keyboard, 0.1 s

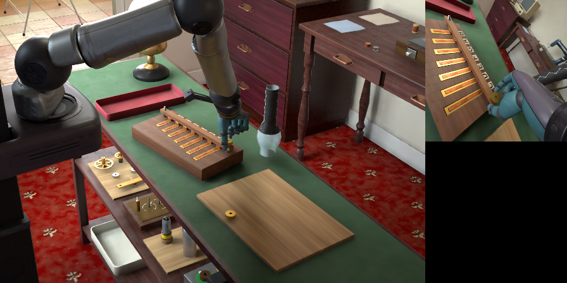R 58 862 1459, 0 100 -1, 28 1 96, 19, tips 15 23 124, 15 70 125, 6 43 74, -10 40 66, -21 39 60. Base. Camera 940, 1 51 86, 100 -2 0

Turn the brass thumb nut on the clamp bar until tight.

> e1
